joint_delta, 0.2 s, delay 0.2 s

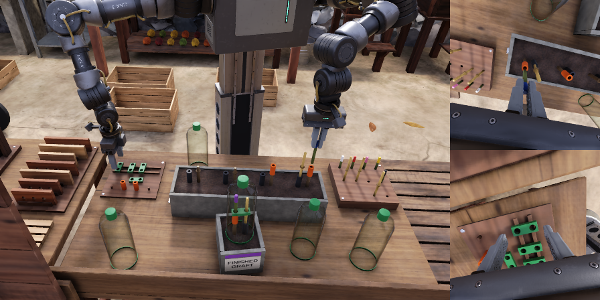R joints 66 87 -128 105 -28 -15 29, 205 -575 839, 0 0 -100, -95 32 0, 62. L joints 100 2 -113 83 -69 13 -26, 542 36 1060, -1 0 -100, -30 -95 1, 8. Torso joints 879. Base. Camera 1250 -445 1689, -75 21 -63, 26 97 2

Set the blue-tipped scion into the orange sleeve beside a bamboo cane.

R395459558458547501499500 L476495488485514483492497 T501 B500500500
